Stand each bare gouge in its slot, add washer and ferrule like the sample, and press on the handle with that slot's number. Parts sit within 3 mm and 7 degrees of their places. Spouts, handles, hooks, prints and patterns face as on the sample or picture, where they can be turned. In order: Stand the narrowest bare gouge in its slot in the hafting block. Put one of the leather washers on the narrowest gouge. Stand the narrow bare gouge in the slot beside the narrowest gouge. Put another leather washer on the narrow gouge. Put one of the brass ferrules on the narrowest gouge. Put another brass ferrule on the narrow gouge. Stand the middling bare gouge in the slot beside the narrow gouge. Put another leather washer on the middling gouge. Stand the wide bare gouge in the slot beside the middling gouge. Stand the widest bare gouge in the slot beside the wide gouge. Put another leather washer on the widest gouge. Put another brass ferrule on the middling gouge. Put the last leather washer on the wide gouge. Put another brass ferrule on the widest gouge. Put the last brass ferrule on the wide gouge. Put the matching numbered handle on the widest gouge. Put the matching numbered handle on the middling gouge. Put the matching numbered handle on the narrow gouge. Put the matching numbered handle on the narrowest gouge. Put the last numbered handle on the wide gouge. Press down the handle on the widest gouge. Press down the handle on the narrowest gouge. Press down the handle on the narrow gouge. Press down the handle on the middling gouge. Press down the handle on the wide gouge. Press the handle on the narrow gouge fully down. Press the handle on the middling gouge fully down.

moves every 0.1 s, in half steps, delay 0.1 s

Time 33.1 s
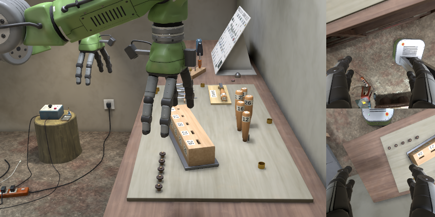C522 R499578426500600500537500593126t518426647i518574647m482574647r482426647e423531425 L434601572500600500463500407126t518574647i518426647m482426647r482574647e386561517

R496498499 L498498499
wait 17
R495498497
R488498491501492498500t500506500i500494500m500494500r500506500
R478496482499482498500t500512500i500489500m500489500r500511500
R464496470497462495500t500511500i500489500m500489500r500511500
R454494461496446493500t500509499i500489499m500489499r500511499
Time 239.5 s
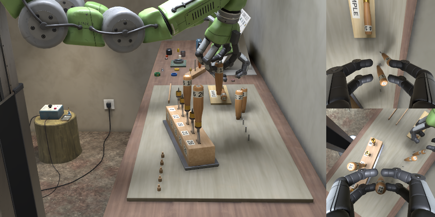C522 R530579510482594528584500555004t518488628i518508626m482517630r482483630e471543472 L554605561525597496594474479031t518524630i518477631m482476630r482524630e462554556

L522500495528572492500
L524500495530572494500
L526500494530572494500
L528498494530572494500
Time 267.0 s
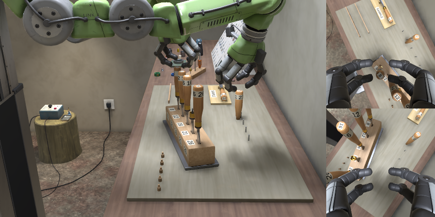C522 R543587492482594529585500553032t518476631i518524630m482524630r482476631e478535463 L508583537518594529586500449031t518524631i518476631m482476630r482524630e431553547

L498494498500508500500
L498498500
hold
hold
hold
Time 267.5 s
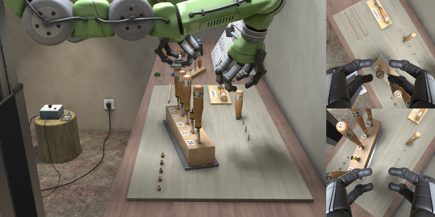C522 R543587492482594529585500553032t518476631i518524630m482524630r482476631e478535463 L508582537519594529583500444031t518524631i518476631m482476630r482524630e430553547

hold
L498500500
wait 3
R497502486t500502500i500499500m500499500r500501500 L498488502t500501500i500498500m500499500r500501500
R496506468t500504498i500495498m500495498r500505498 L504478504
R494514438t500501500i500499500m500499500r500501500 L524482507
R493518414t500502499i500496499m500496499r500504499 L547496509t500501500
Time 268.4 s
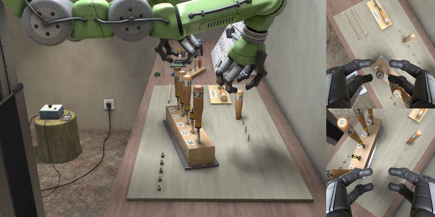C522 R543588489482594529585500553029t518478630i518523630m482523630r482477630e478535462 L509580538519594529583500444033t518524631i518475631m482476631r482524631e431551547

R492522396t500500501i500501501m500500501r500500501e493502452 L567514512498494500500
R491526388t500501500i500497500m500497500r500503500e495498450 L577530515496484500500
R491526386t500499501i500501501m500501501r500499501e497496448 L577538515494462500500
R491526386 L567536514492440498500
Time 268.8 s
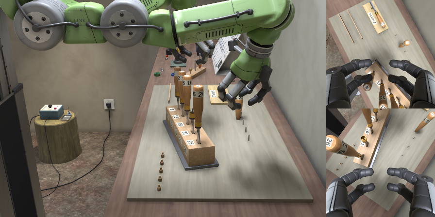C522 R542593466482594529585500553025t518479630i518520630m482520630r482480630e476536450 L524584541516595529587500451035t518525631i518475631m482475631r482525631e447552544

R491524388 L557530513490428499500
R489524388 L549528513492426500500
R490522394 L545528511496424500500
R492520404 L545528511498424500500e578470497
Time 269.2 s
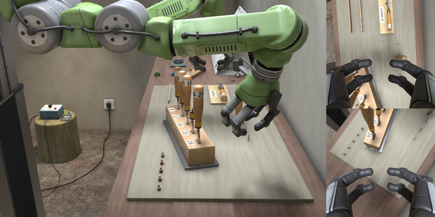C522 R540599443482594529585500553027t518478631i518521631m482521630r482479631e476536439 L535591543500596528600500500035t518525631i518475631m482475631r482525631e464550543

R494516428 L547530511502424502500
R493510456 L547530511504426502500
R495504482 L549532513506432502500
L547532513506440502500
